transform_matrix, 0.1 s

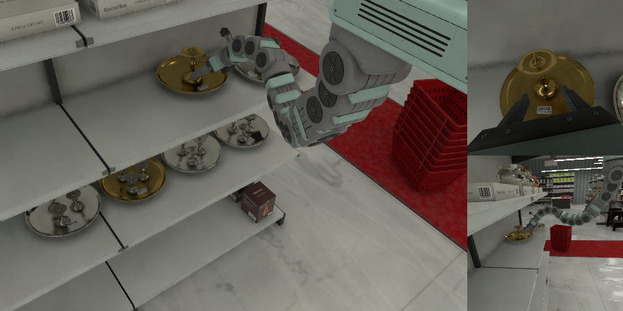R 817 -151 66, 71 14 -69, 20 -98 0, 77. Base. Camera -244 626 882, 54 -49 -69, -62 -78 8
matrix: 0.673 0.196 0.713 0.817 0.137 -0.981 0.141 -0.151 0.727 0.003 -0.686 0.066; gripper: 0.077
base: 0.000 0.000 0.000

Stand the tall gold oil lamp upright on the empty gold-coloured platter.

matrix: 0.665 0.205 0.718 0.771 0.136 -0.979 0.152 -0.161 0.734 -0.003 -0.679 0.077
